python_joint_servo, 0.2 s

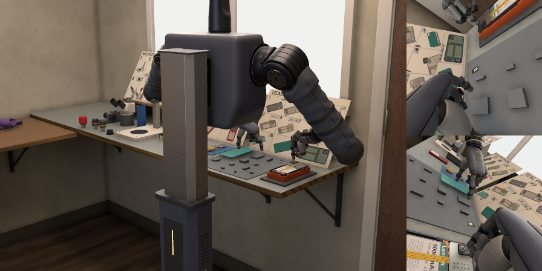R joints 31 24 -51 87 68 -41 -36, 526 14 883, 13 30 -95, 39 86 33, 0, tips 21 44 80, 17 48 124, 6 43 74, -10 40 66, -22 39 60. L joints 39 52 -58 88 81 -42 -52, 551 251 875, 22 8 -97, -37 93 -1, 60, tips 15 4 124, 15 -97 125, 6 -43 75, -10 -40 66, -22 -39 59. Torso joints 800. Base. Camera -1154 -1013 1479, 72 65 -25, 67 -75 -1
right.servo_j([0.546, 0.421, -0.891, 1.520, 1.183, -0.713, -0.625])
right.gripper.move(0.000)
right.move_thumb(0.021, 0.044, 0.080)
right.move_index(0.017, 0.048, 0.124)
right.move_middle(0.006, 0.043, 0.074)
right.move_ring(-0.010, 0.040, 0.066)
right.move_little(-0.022, 0.039, 0.060)
left.servo_j([0.683, 0.914, -1.020, 1.543, 1.411, -0.731, -0.916])
left.gripper.move(0.060)
left.move_thumb(0.015, 0.004, 0.124)
left.move_index(0.015, -0.097, 0.125)
left.move_middle(0.006, -0.043, 0.075)
left.move_ring(-0.010, -0.040, 0.066)
left.move_little(-0.022, -0.039, 0.059)
torso.move(0.800)
base.move(0.000, 0.000, 0.000)

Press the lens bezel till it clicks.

right.servo_j([0.544, 0.422, -0.890, 1.520, 1.181, -0.711, -0.626])
right.move_index(0.017, 0.048, 0.125)
left.servo_j([0.671, 0.921, -0.954, 1.368, 1.715, -0.845, -1.477])
left.gripper.move(0.059)
left.move_index(0.015, -0.098, 0.125)
left.move_ring(-0.010, -0.040, 0.067)
left.move_little(-0.021, -0.039, 0.059)
